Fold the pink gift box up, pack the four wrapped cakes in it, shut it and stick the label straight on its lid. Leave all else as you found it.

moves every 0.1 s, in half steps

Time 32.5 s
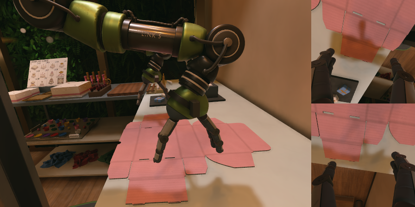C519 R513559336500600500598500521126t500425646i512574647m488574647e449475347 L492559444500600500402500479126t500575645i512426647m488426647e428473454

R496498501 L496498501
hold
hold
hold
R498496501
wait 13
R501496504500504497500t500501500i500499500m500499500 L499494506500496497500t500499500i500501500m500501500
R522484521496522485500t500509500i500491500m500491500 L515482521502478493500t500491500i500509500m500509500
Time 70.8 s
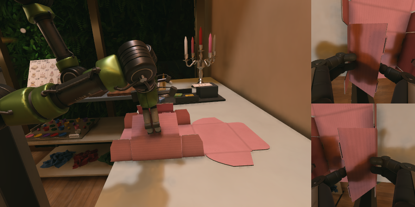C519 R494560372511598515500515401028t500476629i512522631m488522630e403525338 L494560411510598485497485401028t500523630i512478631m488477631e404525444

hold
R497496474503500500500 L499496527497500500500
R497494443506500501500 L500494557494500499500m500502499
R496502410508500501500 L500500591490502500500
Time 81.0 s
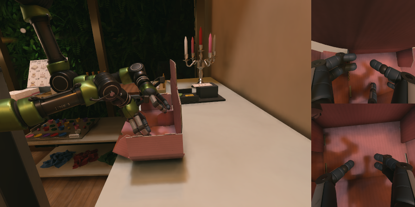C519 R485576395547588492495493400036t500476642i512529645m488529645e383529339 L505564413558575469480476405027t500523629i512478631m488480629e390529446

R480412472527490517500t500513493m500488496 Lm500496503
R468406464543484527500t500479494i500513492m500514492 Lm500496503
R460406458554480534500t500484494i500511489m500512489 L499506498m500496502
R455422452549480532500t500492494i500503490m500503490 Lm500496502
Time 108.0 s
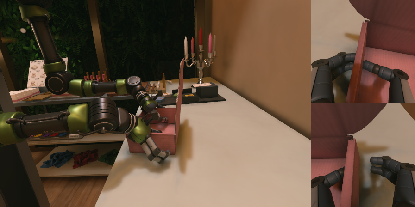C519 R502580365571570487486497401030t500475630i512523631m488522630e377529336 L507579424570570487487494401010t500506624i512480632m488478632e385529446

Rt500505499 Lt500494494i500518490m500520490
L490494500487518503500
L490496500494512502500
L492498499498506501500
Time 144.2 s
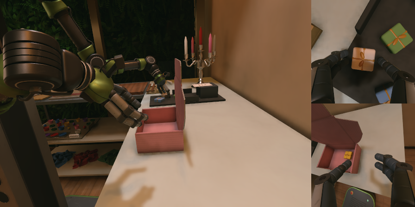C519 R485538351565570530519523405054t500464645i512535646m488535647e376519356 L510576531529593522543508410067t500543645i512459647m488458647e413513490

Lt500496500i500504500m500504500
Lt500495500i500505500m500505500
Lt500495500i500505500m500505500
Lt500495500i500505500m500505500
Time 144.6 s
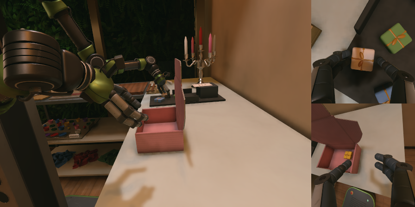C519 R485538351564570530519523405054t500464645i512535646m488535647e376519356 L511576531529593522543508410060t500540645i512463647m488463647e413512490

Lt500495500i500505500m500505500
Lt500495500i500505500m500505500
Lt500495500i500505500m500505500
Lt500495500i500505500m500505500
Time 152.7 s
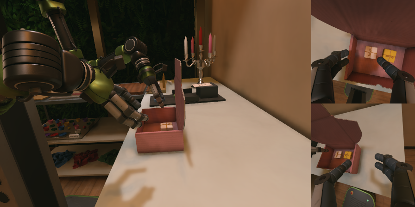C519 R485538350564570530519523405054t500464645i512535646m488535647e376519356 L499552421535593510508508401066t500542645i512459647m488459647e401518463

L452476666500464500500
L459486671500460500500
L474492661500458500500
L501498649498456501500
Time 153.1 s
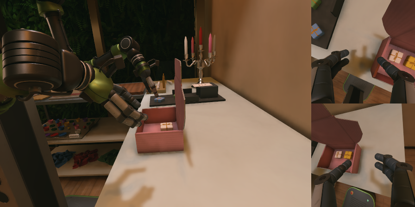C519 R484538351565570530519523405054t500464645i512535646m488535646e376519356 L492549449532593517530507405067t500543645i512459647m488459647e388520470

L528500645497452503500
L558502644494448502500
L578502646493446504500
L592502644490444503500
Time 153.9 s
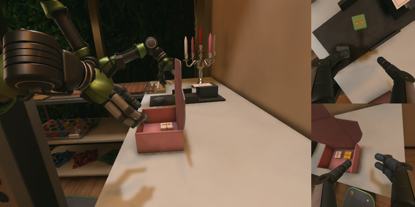C519 R485538351564570530519523405054t500464645i512535646m488535647e376519356 L518551497515597521580501439067t500543645i512459647m488459647e410515477

L581538646491446502500
L572554635493450501500
L560558617494456502500
L537544576497470500500
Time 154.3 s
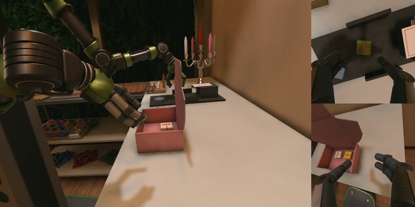C519 R485538351564570530519523405054t500464645i512535646m488535647e376519356 L529560519507598519593501464067t500543645i512459647m488459647e425508486

L519522539
hold
L500498500
hold
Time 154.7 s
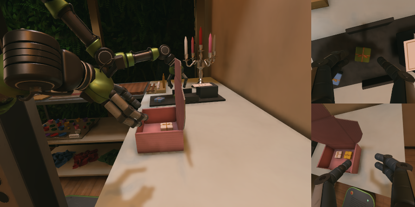C519 R485538351565570530519523405054t500464645i512535646m488535647e376519356 L531561522507598520595500468067t500543645i512459647m488459647e428506488

hold
hold
hold
L499498496
hold
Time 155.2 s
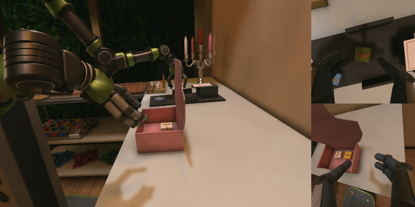C519 R485538351564570530519523405054t500464645i512535646m488535646e376519356 L531561522507598520595500468067t500543645i512459647m488459647e428506488

hold
hold
hold
L499516498500504500500
L497532497500506500500
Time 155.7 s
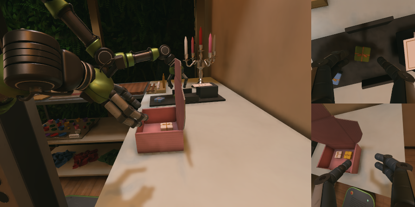C519 R485538351564570530519523405054t500464645i512535646m488535646e376519356 L531562521507598520595500467067t500543645i512459647m488459647e428506487

L496546498500506500500
L496550498500504500500
L496550498
L499546498500502500500
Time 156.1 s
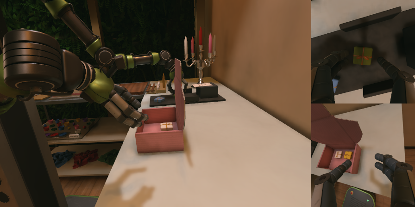C519 R485538351564570530519523405054t500464645i512535646m488535646e376519356 L531570521507598520594500465067t500543645i512459647m488459647e429506488

L499538498
L499528498
L497518500
hold
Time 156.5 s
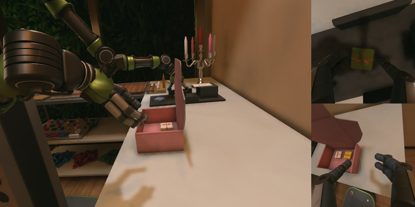C519 R485538351564570530519523405054t500464645i512535646m488535647e376519356 L531576521507598520593500464067t500543645i512459647m488459647e430505488

hold
Lt500496500i500504500m500504500
Lt500495500i500505500m500505500
Lt500495500
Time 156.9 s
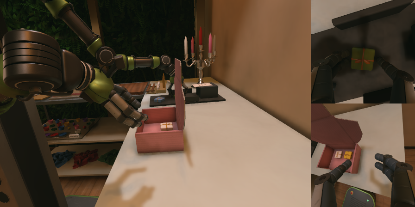C519 R485538351565570530519523405054t500464645i512535646m488535647e376519356 L531576521507598520593500464061t500539645i512462647m488460646e430505488

Lt500495500i500505500m500505500
Lt500495500i500505500
L499500498t500495500i500505500m500505500
Lt500495500i500505500m500501500
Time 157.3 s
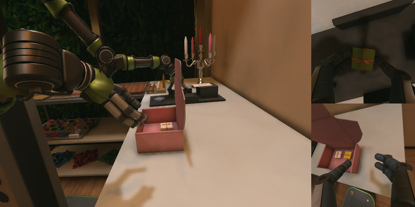C519 R485538351565570530519523405054t500464645i512535646m488535647e376519356 L530576521507598520593501464053t500534645i512467647m488460646e430505488

Lt500495500i500506499
Lt500498500i500502499m500503500
Lt500496499i500505499m500506500
hold
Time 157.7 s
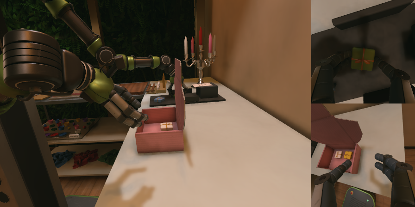C519 R485538351565570530519523405054t500464645i512535646m488535647e376519356 L531576521507598520593501464052t500532645i512467647m488460646e430505488

Lt500495499i500506499m500507500
hold
hold
L499482498i500507499
L499462498
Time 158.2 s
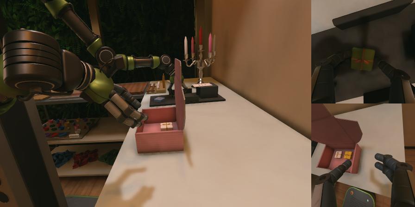C519 R485538351564570530519523405054t500464645i512535646m488535647e376519356 L531575521507598520593501464048t500532645i512467647m488465646e430505488

L499438498
L496424498
L489418486500504500500
L476418471500512500500
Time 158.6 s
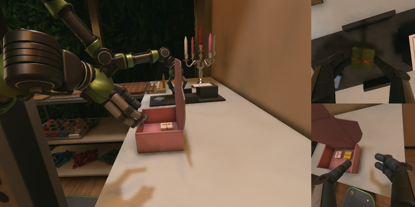C519 R485538351564570530519523405054t500464645i512535646m488535647e376519356 L530563520508598520593500463048t500532645i512467647m488465646e428506487

L450420433500526500500
L426426398500538500500
L407442374500546500500
L399460368500550500500
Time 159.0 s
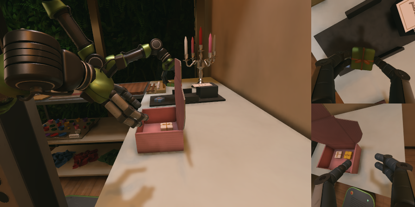C519 R485538351564570530519523405054t500464645i512535646m488535647e376519356 L519552504512598518583500444048t500532645i512467647m488465646e417512481

L393478370498550501500
L389488374498550501500
L383494376498552501500
L379496377498552501500
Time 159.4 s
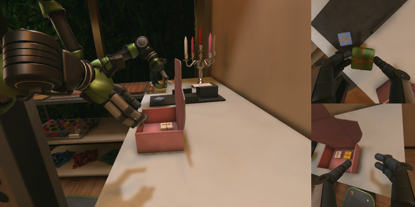C519 R485538351564570530519523405054t500464645i512535646m488535646e376519356 L500550482517598514563500423048t500532645i512467647m488465646e400518475

L382498375498552501500
L388498372498552501500
L405498371498550501500
L423500369500546503500
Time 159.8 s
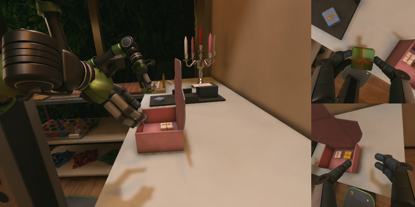C519 R484538351565570530519523405054t500464645i512535646m488535646e377519356 L483549461520598509538500408048t500532645i512467647m488465646e384520471

L452500366498542501500
L479502357498538501500
L505506336498536501500
L521512312498534501500
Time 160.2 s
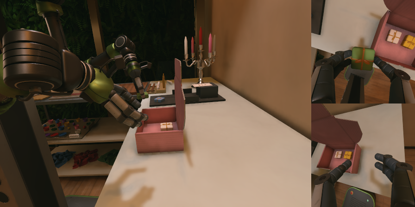C519 R485538351565570530519523405054t500464645i512535646m488535646e377519356 L480550436521598504517501401048t500532645i512467647m488465646e383520471

L532518296498532501500
L533522292497528500500
L532520308497524500500
L526516339497518500500
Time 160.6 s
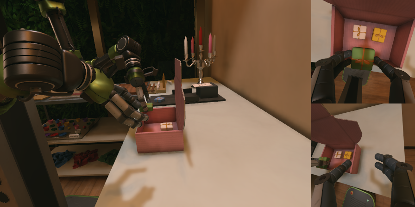C519 R485538350564570530519523405054t500464645i512535646m488535646e377519356 L486553403521598501501501400048t500532645i512467647m488465646e398518462

L516510396
L508504447
hold
hold
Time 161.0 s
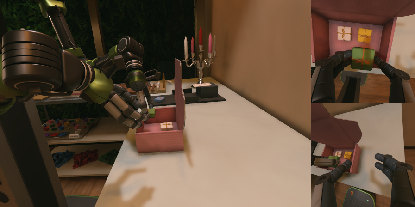C519 R485538350565570530519523405054t500464645i512535646m488535646e376519356 L487554393521598500498500400048t500532645i512467647m488465646e404516456

hold
hold
hold
hold
L498500504
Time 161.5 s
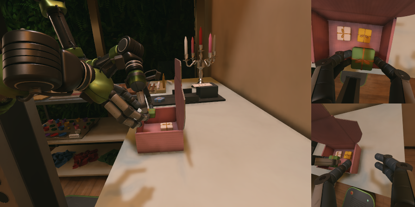C519 R485538350564570530519523405054t500464645i512535646m488535646e376519356 L487554393521598500498500400048t500532645i512467647m488465646e404516456

hold
hold
hold
hold
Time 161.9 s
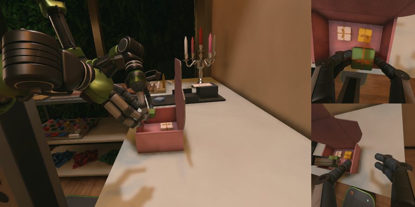C519 R485538350565570530519523405054t500464645i512535646m488535646e376519356 L487554393521598500498500400048t500532645i512467647m488465646e404516457

L500518503
L501542502
L504566502
L506576501
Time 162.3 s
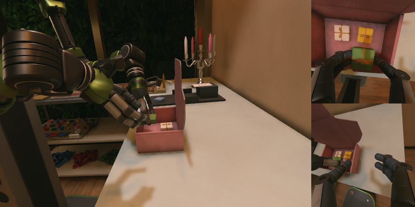C519 R485538350565570530519523405054t500464645i512535646m488535646e376519356 L488562393520598500498500400048t500532645i512467647m488465646e404516457

L506574501
L504566502
L503556503
L501548502
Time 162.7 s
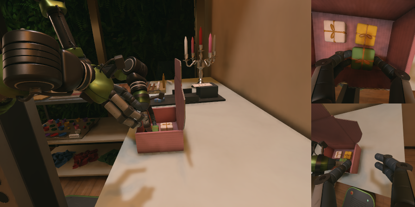C519 R485538350564570530519523405054t500464645i512535646m488535646e376519356 L489573393520598500498500400048t500532645i512467647m488465646e404516457

L498538501
L498528501i500506500
L498516501t500499500i500502500
Lt500501500i500499500m500499500
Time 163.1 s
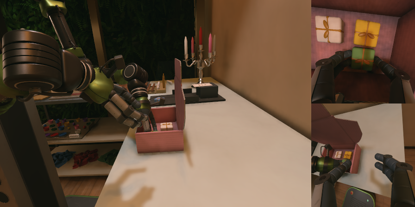C519 R485538350565570530519523405054t500464645i512535646m488535646e376519356 L489578393521598500498500400049t500532645i512467647m488465646e405516457

Lt500502500i500498500m500497500
L498500501t500503500i500497500m500496500
Lt500504500i500496500m500495500
Lt500505500m500498500
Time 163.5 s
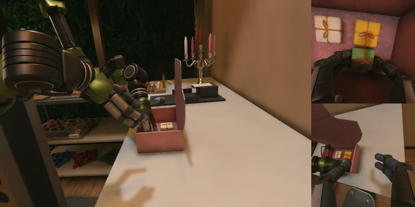C519 R485538350565570530519523405054t500464645i512535646m488535646e376519356 L489578393521598500498500400056t500536645i512463647m488461646e405516457

hold
Lt500503500
hold
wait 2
L498486501
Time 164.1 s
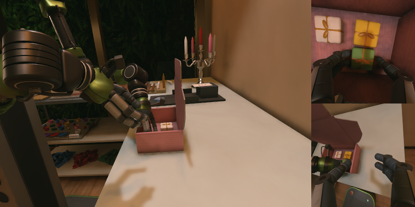C519 R485538350565570530519523405054t500464645i512535646m488535647e376519356 L489578393521598500498500400060t500539645i512462647m488461646e405516457

L498472501t500501500
L498454501
L497440503t500502500i500498499m500499500
L494420502
